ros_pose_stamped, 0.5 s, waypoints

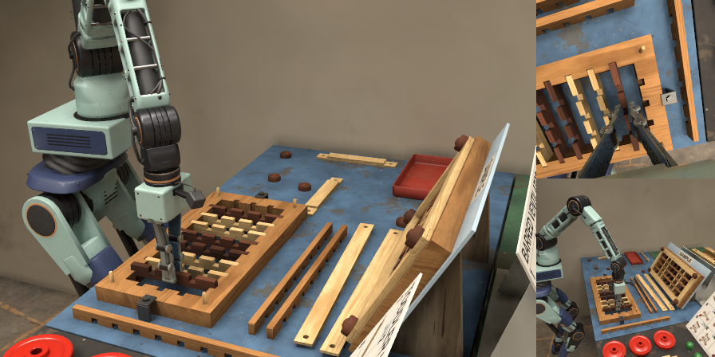R 366 -368 48, 0 0 -100, -11 -99 0, 11. Base. Camera 871 -1296 658, -29 88 -38, 95 30 -3
pose: {position: {x: 0.3656, y: -0.3679, z: 0.0485}, orientation: {x: -0.998, y: 0.055, z: 0.002, w: 0.002}}
gripper: {position: 0.0112}
base: {forward: 0.0000, left: 0.0000, turn_left: 0.000}

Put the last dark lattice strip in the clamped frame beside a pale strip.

pose: {position: {x: 0.3657, y: -0.3681, z: 0.0343}, orientation: {x: -0.998, y: 0.055, z: 0.002, w: 0.002}}
gripper: {position: 0.0000}
